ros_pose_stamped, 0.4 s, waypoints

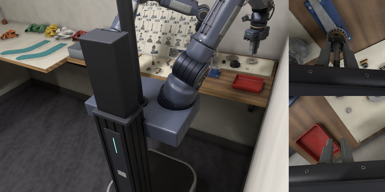R 474 -369 977, 0 0 -100, 84 -54 0, 15. L 422 -124 943, 1 0 -100, -81 59 0, 24. Base. Camera -661 -476 1501, 67 46 -58, 51 -86 -9
right_pose: {position: {x: 0.4745, y: -0.3693, z: 0.9768}, orientation: {x: 0.877, y: 0.481, z: 0.001, w: 0.002}}
right_gripper: {position: 0.0147}
left_pose: {position: {x: 0.4224, y: -0.1238, z: 0.9426}, orientation: {x: -0.454, y: 0.891, z: 0.000, w: 0.003}}
left_gripper: {position: 0.0242}
base: {forward: 0.0000, left: 0.0000, turn_left: 0.000}

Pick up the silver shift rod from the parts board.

right_pose: {position: {x: 0.4717, y: -0.3536, z: 1.0194}, orientation: {x: 0.874, y: 0.487, z: 0.002, w: -0.001}}
left_pose: {position: {x: 0.4222, y: -0.1216, z: 0.9995}, orientation: {x: -0.458, y: 0.889, z: 0.001, w: 0.003}}
base: {forward: 0.0001, left: 0.0000, turn_left: 0.000}
